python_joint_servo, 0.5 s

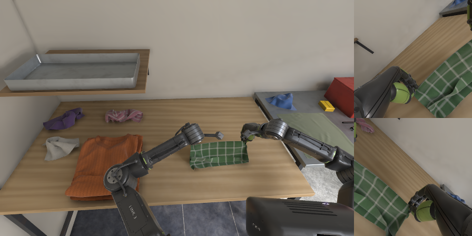R joints 96 43 -79 103 65 -78 53, 557 -153 108, 8 1 -100, 99 13 8, 0, tips 17 48 121, 21 59 126, 4 54 124, -13 51 122, -28 53 109. L joints 91 35 -72 103 58 -87 59, 549 103 108, 8 -1 -100, -99 9 -8, 0, tips 15 -51 119, 22 -54 125, 4 -56 125, -12 -50 122, -28 -53 110. Torso joints 236. Base. Camera -47 225 777, 76 -6 -65, -6 -100 1
right.servo_j([1.676, 0.756, -1.382, 1.796, 1.129, -1.356, 0.923])
right.gripper.move(0.000)
right.move_thumb(0.017, 0.048, 0.121)
right.move_index(0.021, 0.059, 0.126)
right.move_middle(0.004, 0.054, 0.124)
right.move_ring(-0.013, 0.051, 0.122)
right.move_little(-0.028, 0.053, 0.109)
left.servo_j([1.588, 0.603, -1.263, 1.798, 1.015, -1.518, 1.035])
left.gripper.move(0.000)
left.move_thumb(0.015, -0.051, 0.119)
left.move_index(0.022, -0.054, 0.125)
left.move_middle(0.004, -0.056, 0.125)
left.move_ring(-0.012, -0.050, 0.122)
left.move_little(-0.028, -0.053, 0.110)
torso.move(0.236)
base.move(0.000, 0.000, 0.000)

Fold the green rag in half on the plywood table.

right.servo_j([1.748, 0.682, -1.342, 1.629, 1.165, -1.373, 0.825])
right.move_thumb(0.019, 0.069, 0.110)
right.move_index(0.020, 0.039, 0.118)
right.move_middle(0.004, 0.048, 0.121)
right.move_little(-0.027, 0.052, 0.109)
left.servo_j([1.667, 0.540, -1.221, 1.612, 1.047, -1.496, 0.895])
left.move_thumb(0.018, -0.067, 0.111)
left.move_index(0.020, -0.038, 0.118)
left.move_middle(0.004, -0.047, 0.121)
left.move_little(-0.028, -0.052, 0.110)
torso.move(0.237)
